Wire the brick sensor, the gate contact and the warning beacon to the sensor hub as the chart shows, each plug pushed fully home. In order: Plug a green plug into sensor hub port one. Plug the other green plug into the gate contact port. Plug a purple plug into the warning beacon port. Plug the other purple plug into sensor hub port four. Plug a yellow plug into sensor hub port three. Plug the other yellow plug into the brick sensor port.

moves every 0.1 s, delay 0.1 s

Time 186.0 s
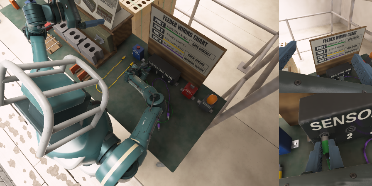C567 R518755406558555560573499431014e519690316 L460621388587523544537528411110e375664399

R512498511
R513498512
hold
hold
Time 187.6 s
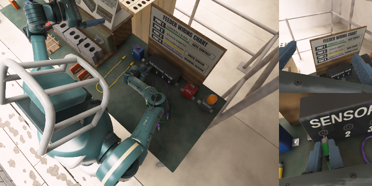C567 R516755403558553562573499431013e520689315 L460621389587523544537528411110e375664399

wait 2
R500501501499500501500
R501501502497499503500
R502500503496498504500
R504499504496498504500
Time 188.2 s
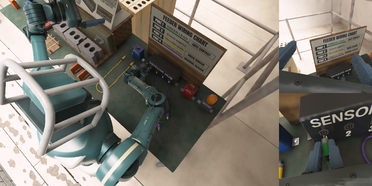C567 R517755404556556561573500432013e521689315 L460621389587523544537528411110e375664399

R503499504496499504500
R503500504
R503500503
R502500504500499500500
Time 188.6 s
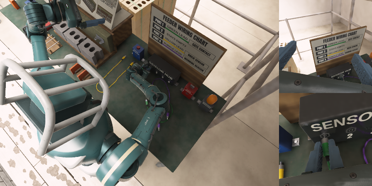C567 R518755405553561559574500433013e522688315 L460621389587523544537528411110e375664399

R503500505
R504500506
R505501507e497498502
R506501507
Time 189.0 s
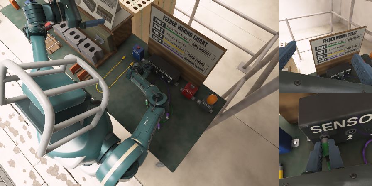C567 R519755406553562558574499433013e521687316 L460621389587523544537528411110e375664399

R507500508
R508500510
R507500509
hold
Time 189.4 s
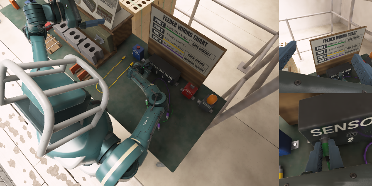C567 R520755407553563558574499433013e520687316 L460621389587523544537528411110e375664399

hold
hold
R503500504
R501500502
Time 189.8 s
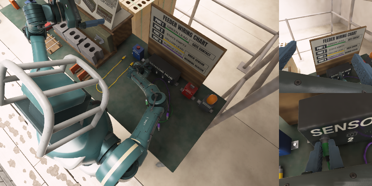C567 R520755407552563558574499433013e521687316 L460621389587523544537528411110e375664399

R499500500
hold
R498500500
hold
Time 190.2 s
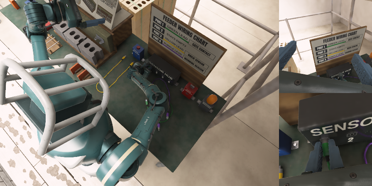C567 R520755407553561559575500433013e521687316 L460621389587523544537528411110e375664399

hold
hold
hold
R498500500500500500524
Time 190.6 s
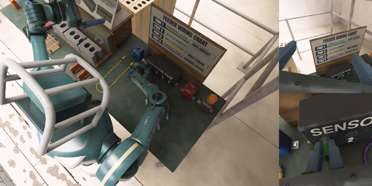C567 R520755407553561559575500433013e521687316 L460621389587523544537528411110e375664399

hold
hold
hold
hold
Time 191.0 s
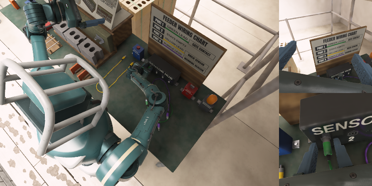C567 R519755407553561559575500433037e521687316 L460621389587523544537528411110e375664399

hold
R499497498
R498493496
R494485492
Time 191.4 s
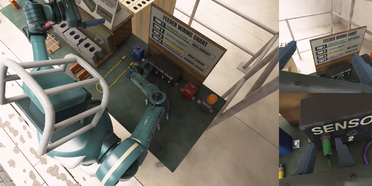C567 R518753406553561559575500433037e522686316 L460621389587523544537528411110e375664399

R489476487
R486473485
R487475485500500499500
R489482487
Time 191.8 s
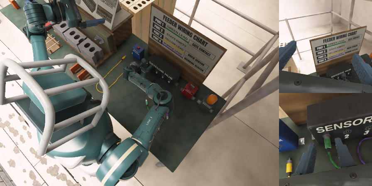C567 R513743400553561559575500434037e526680315 L460621389587523544537528411110e375664399

R493489491
R496494495
hold
hold
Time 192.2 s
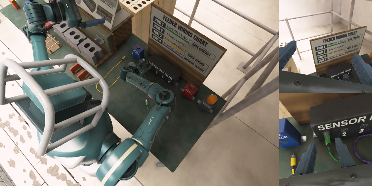C567 R511740398553561559575499433037e528678314 L460621389587523544537528411110e375664399

hold
B500498500
B502491500
B505483501
B508476501
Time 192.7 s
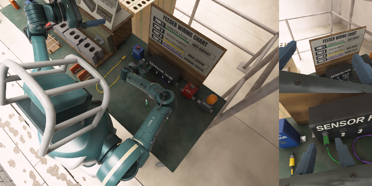C567 R514740396553561559575499434037e531678313 L463621388587523544537527411110e378664398

B509473501
B508475501
B506481501
B503490501
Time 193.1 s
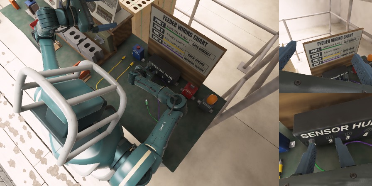C567 R524740392553561559575499434037e541678308 L473621383587523544538528412110e387664393

hold
hold
hold
hold
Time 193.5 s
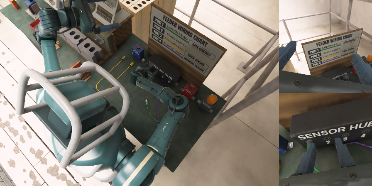C567 R524740392553561559575499434037e541678308 L473621383587523544538528412110e388664393

hold
hold
R500500499
R499502491500497500500
R497503481500493500500
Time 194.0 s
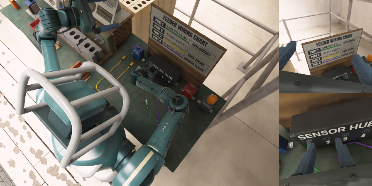C567 R524740391553561559575499434037e542678307 L473621383587523544538528412110e388664393

R495506468501485499500
R493508457501477499508
R491510450501471500500
R490510450502469500510
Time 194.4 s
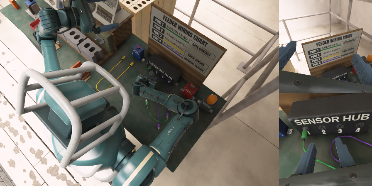C567 R521743376536560572590499456045e557675295 L473621383587523544538528412110e388664393

R489511450502469500500
R488512449501469500500e531501449
R488512450501472500500e528515440
R491512456501478500500e521520442
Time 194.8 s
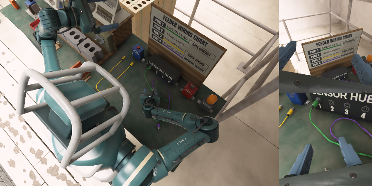C567 R517747355501558581600499500052e571676273 L473621383587523544538528412110e388664393

R495510468501487500500e512514459
R497507480501494500500e505510476
R498503492e502506489
hold
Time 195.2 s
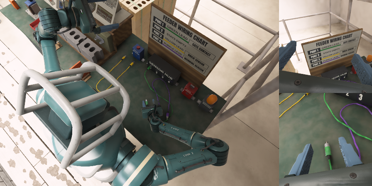C567 R515751342487557581599498517052e574681261 L473621383587523544538528412110e388664393

hold
hold
R500506502500500500486
R499513504
